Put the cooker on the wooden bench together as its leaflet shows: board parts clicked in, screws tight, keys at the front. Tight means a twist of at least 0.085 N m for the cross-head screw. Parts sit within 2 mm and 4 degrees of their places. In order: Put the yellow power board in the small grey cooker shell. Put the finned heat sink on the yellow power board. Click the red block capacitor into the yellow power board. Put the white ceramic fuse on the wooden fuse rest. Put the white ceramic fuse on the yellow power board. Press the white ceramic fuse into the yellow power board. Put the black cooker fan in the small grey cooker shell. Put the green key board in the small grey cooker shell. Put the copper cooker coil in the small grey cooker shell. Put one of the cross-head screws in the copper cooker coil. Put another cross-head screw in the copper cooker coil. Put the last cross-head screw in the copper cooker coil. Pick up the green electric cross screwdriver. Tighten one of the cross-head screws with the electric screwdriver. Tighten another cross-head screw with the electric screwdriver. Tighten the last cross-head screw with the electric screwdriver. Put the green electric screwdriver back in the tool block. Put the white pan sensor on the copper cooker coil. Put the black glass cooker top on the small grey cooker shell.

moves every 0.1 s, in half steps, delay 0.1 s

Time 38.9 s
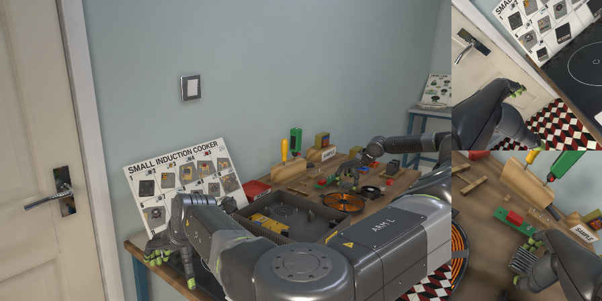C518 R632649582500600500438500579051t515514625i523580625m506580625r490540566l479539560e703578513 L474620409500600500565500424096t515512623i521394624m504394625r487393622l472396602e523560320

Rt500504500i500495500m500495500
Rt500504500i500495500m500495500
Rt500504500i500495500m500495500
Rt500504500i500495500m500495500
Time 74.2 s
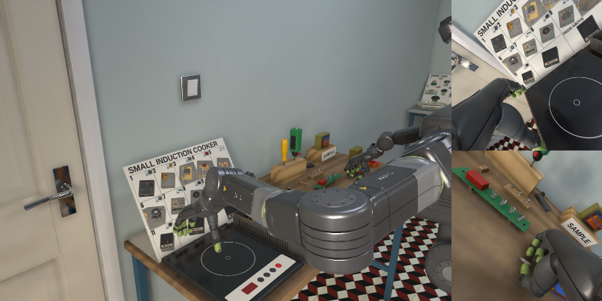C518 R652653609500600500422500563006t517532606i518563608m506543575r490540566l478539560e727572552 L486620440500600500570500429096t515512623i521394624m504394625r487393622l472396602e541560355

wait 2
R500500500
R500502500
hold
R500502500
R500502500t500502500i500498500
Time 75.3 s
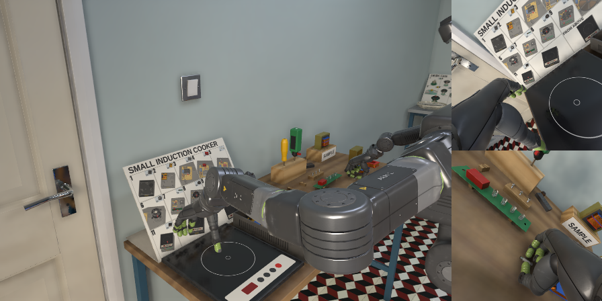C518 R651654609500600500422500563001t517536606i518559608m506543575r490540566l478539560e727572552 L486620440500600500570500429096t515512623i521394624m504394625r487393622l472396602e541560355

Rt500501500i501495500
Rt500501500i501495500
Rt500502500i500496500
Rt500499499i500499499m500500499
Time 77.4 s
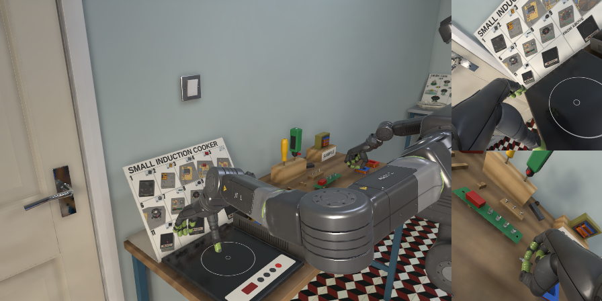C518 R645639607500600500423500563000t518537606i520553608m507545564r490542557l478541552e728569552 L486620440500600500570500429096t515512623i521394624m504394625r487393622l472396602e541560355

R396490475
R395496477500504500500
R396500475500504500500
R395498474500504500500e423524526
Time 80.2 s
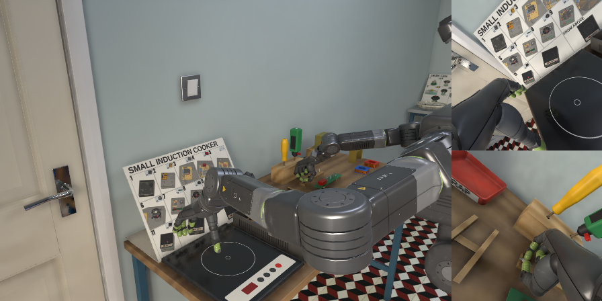C518 R588649592500600500428500570000t518537606i520553608m507545564r490542557l478541552e682587559 L486620440500600500570500429096t515512623i521394624m504394625r487393622l472396602e541560355

R503510500
R503508500
R503498500t500503500r500501500
hold
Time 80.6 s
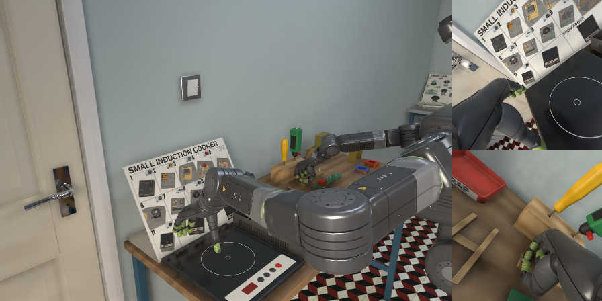C518 R587651592500600500428500570000t518537606i520553608m507545564r490542557l478541552e681588559 L486620440500600500570500429096t515512623i521394624m504394625r487393622l472396602e541560355

hold
hold
hold
hold
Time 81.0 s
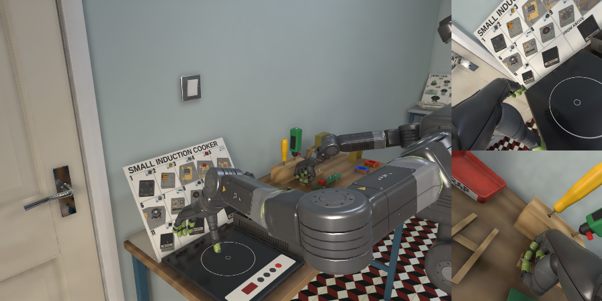C518 R588651592500600500428500570000t518537606i519553608m507545564r490542557l478541552e681588559 L486620440500600500570500429096t515512623i521394624m504394625r487393622l472396602e541560355

hold
Rt500501500i500498499
Rt500499500i500501500
hold
Rt500498500i500502500
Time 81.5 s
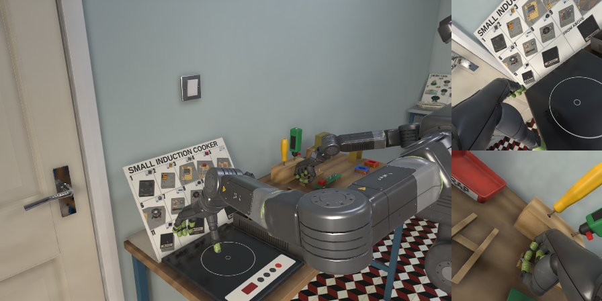C518 R588651592500600500428500570000t518537607i519553608m507545564r490542557l478541552e681588559 L486620440500600500570500429096t515512623i521394624m504394625r487393622l472396602e541560355

Rt500497500i500503500
Rt500495501i500505500
Rt500497500i499505500
Rt500499500
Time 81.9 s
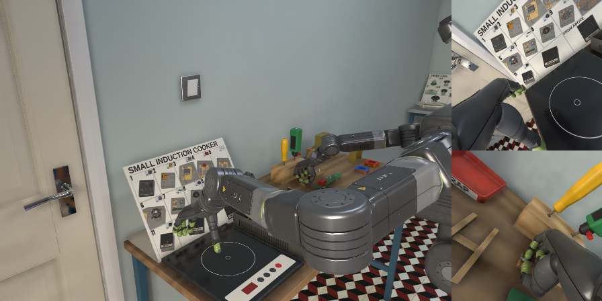C518 R588651592500600500428500570003t517533607i519557608m507545564r490542557l478541552e682588559 L486620440500600500570500429096t515512623i521394624m504394625r487393622l472396602e541560355

Rt500501499i500501500
Rt500501500
R501482499
R501460499
R501446501i499502500m500499503r500500502l500500502
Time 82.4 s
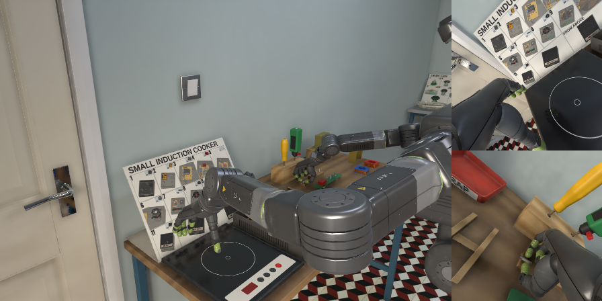C518 R588650592500600500428500570003t517533606i519559608m507545564r490542557l478541552e682588559 L486620440500600500570500429096t515512623i521394624m504394625r487393622l472396602e541560355

R503448500m500500506r500500503
R503464500i499501500m500500506r500498506l500498505
Rm500500506l500499503
Rr500500502l500500503
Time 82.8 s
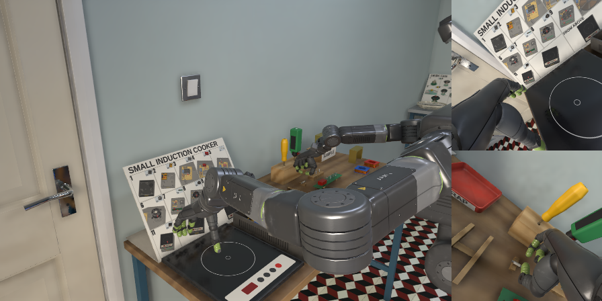C518 R588640592500600500428500570004t517533607i518561608m507544569r490542561l478540555e683584561 L486620440500600500570500429096t515512623i521394624m504394625r487393622l472396602e541560355

Rr500500502l501500502
R503498500m500500502r500500502
R508498494r500499503
R515498487l500500501
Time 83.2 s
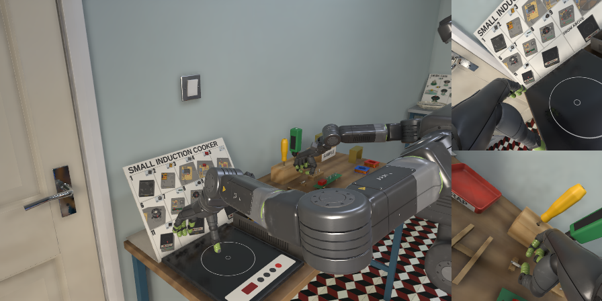C518 R588640592500600500428500570004t517533607i518561608m507544574r490541565l479539558e683584561 L486620440500600500570500429096t515512623i521394624m504394625r487393622l472396602e541560355

R519498483
R518498481
R514498488
hold
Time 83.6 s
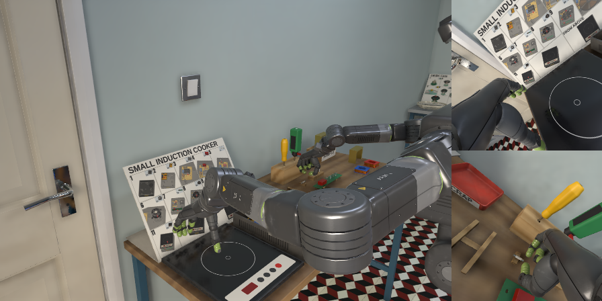C518 R591640589500600500429500570004t517533607i518561608m507544574r490540566l478539559e686584561 L486620440500600500570500429096t515512623i521394624m504394625r487393622l472396602e541560355

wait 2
Ri500501501
Rt500494507i498507509
Rt500480516i497523517
Rt502464517i497537515
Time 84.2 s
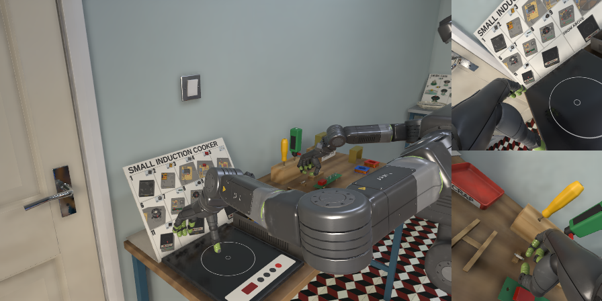C518 R591640589500600500428500570006t517532608i518563611m507544574r490540566l478539559e687584561 L486620440500600500570500429096t515512623i521394624m504394625r487393622l472396602e541560355

Rt500463509i499534506
Rt498476501i500518499
Rt497488498i501508498
hold
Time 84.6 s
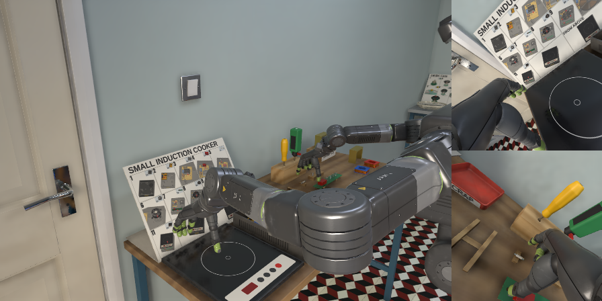C518 R591640589500600500428500570066t517492624i515602625m507544574r490540566l478539559e687584561 L486620440500600500570500429096t515512623i521394624m504394625r487393622l472396602e541560355

hold
hold
R500498500503486500500t500502501i500498501
R499498501506472500500t500505501
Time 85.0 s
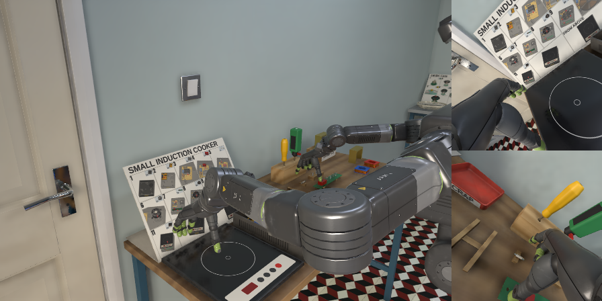C518 R591640589500600500428500569071t515488623i515606624m507544574r490540566l478539559e687584561 L486620440500600500570500429096t515512623i521394624m504394625r487393622l472396602e541560355

R499496501507464501500i500496501
R500496500507464501500t500504501i500496501m500500499r500500499
R500496500507464501500t500507502i500492502m500500497r500500497l501500498e507486504
R499496501506462500500t499504500i499499499m499500500r500500499l501500501
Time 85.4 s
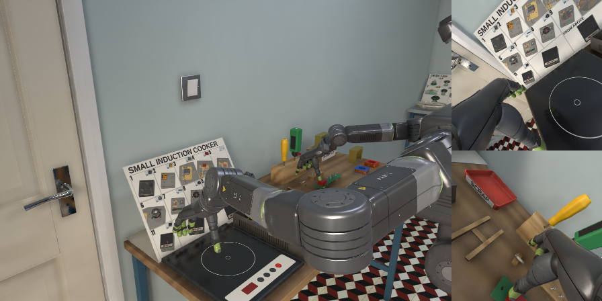C518 R590640589499600505413497549062t515493624i516597626m507544574r490540566l478539559e689583561 L486620440500600500570500429096t515512623i521394624m504394625r487393622l472396602e541560355

R500496503506462500500m500500501r500500501
R499498501506464500500i500504498m500500502
R499498501507464501500t500502499i500504498
R499496501507464501500t500505500i500501498
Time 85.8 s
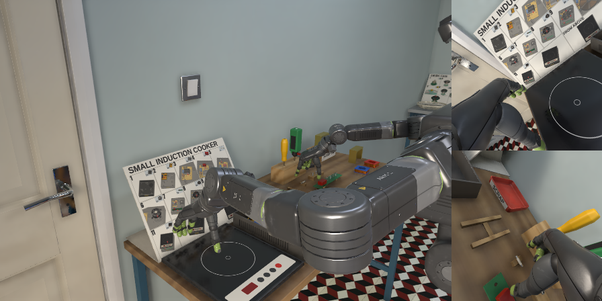C518 R589639589497600510402495522056t515497624i515593627m506544574r490540566l479539560e689581562 L486620440500600500570500429096t515512623i521394624m504394625r487393622l472396602e541560355

R500496500507462501500t501506500i500497498
R500496500507462501500t500504501i500503500m500500499r500500499l500500499
R500498500506462500500t500502500i500504499m499500500r500500499
R499498501506462500500t500505500i500498499m499500500r500499500
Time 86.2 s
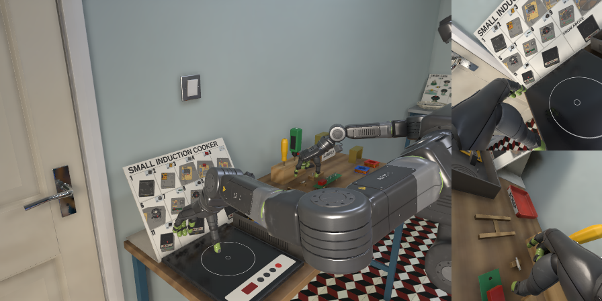C518 R589639590494599513400494498052t515503625i515595626m506544574r490540566l479539559e689581562 L486620440500600500570500429096t515512623i521394624m504394625r487393622l472396602e541560355

R499496501507462501500t500503500m500500501r500500501
R500496500507464501500t500504500i500496499l500500501
R500496500507464501500t500504500i500494499
R500498500506462500500
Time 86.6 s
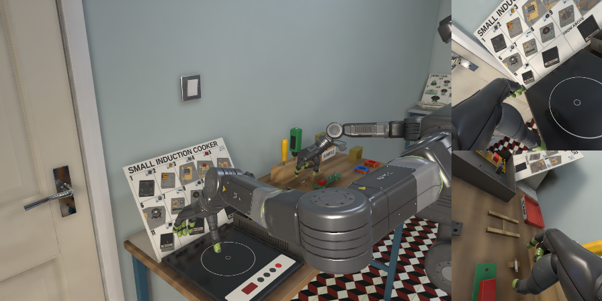C518 R588639590490598516404495472045t515507625i515590626m506544575r490540566l479539560e686582561 L486620440500600500570500429096t515512623i521394624m504394625r487393622l472396602e541560355

R499498501507462498500t500503500i500491500
R500498503508464500500t500503500i500495500e473496502
R499496501507464501500t500503500i500495500
R501496501506464500500t500506500i500495500
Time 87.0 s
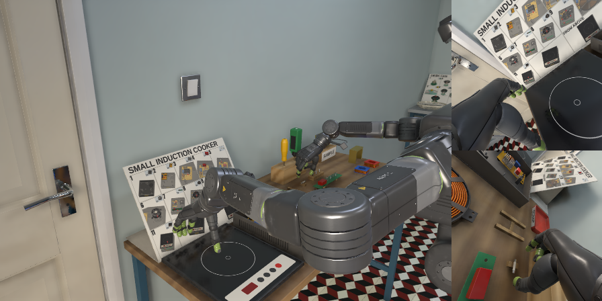C518 R588639590486597517415497448036t515511625i515581625m506544575r490540567l479539560e681583561 L486620440500600500570500429096t515512623i521394624m504394625r487393622l472396602e541560355

R499496501506462500500t500503500i500495500
R500498503506466500500t500503500i500496500
R500498500504478501500t500503500
R503496500503492500500t500499500
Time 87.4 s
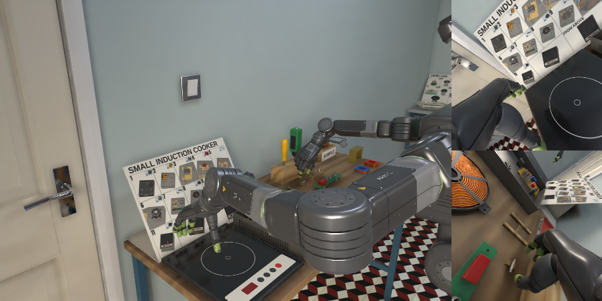C518 R587638591481597517430499428030t515515625i515576625m506544575r490540567l479539560e674582560 L486620440500600500570500429096t515512623i521394624m504394625r487393622l472396602e541560355

Rt500504499i500495499m500500499r500500498l500500499
Rt500502500i500499500r500500499
R501502501t500504500i500497500
R499520501500502500500t500501500i500502500
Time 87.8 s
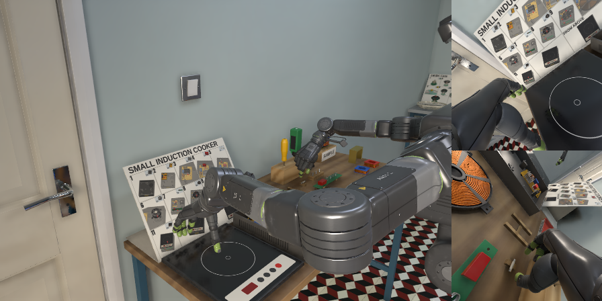C518 R587638591481597518431500427025t515518624i515574625m506544574r490540566l478539559e674582560 L486620440500600500570500429096t515512623i521394624m504394625r487393622l472396602e541560355

R496538501500506500500i500501500l500500501
R499546501
R500542500
R503526500
